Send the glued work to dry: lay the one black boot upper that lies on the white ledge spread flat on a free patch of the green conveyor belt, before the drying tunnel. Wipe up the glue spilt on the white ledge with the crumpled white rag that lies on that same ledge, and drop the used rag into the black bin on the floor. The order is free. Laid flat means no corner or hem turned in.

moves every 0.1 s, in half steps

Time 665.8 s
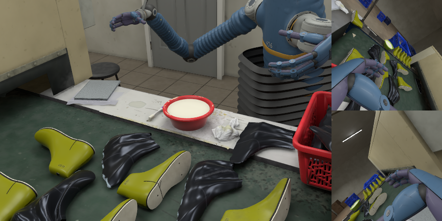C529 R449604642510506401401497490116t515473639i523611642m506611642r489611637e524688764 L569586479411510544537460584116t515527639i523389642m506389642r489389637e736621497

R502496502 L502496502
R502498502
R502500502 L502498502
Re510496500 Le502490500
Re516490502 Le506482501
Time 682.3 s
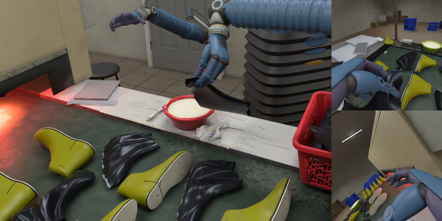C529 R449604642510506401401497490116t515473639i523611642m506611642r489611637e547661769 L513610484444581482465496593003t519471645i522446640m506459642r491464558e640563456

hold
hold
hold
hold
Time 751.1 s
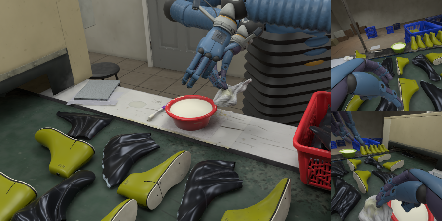C529 R537627513492579439400491502000t515535644i523543642m506547643r491536557e504592652 L508600472451587509522502598050t515491644i523426642m507426642r491468571e657569456

Lt500508499i501488500m500495500r500500502
Lt500527494i500474498m500483499r499498517
Lt501540488i500451488m500460493r497469549
Lt500546481i499453484m499451486r496428554
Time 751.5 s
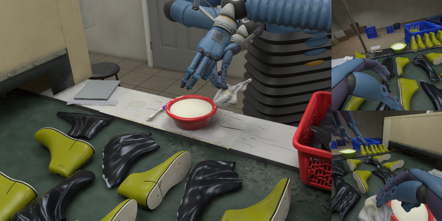C529 R537627513492579439400491502000t515535644i523543642m506547643r491536557e504592652 L508600472451587509522502598097t515515639i524399640m507407641r490465592e657569456

Lt500532484r499409532
Lt500520488i499486492r501433505
Li500495497m500490494r502470494
Lm500493496r501484493
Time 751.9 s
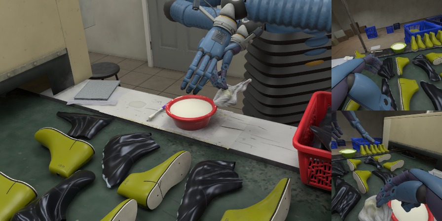C529 R537627513492579439400491502000t515535644i523543642m506547643r491536557e504592652 L508600472451587509522502598116t515548623i523366625m506370628r489375625e657569456

Lr500489495
R495494507
R477490521
R456486538
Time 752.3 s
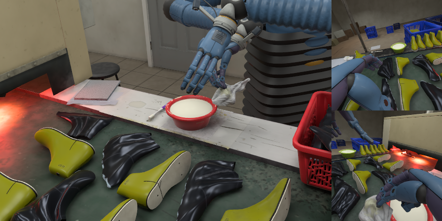C529 R535626514492579439400491502000t515535644i523543642m506547643r491536557e503592654 L508600472451587509522502598116t515550622i523365625m506365625r489364620e657569456

R435480555
R421476566 L500498510
R414478571 L502508529498502500500
R414482573e476496589 L502520551498504498500
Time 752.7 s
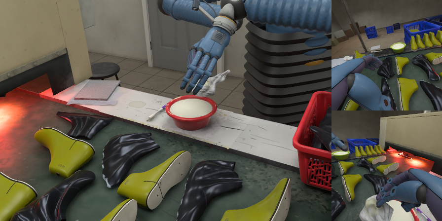C529 R519623527492578439400491502000t515535644i523543642m506547643r491536557e496588672 L508601474451587509522502597116t515550622i523365625m506365625r489364620e656569456

R414488573e480500590 L501530573499504496500
R414492573e484500591 L500536589497504495500
R413496575e488500589 L499540597497506495500
R415498576 L501540599497506495500
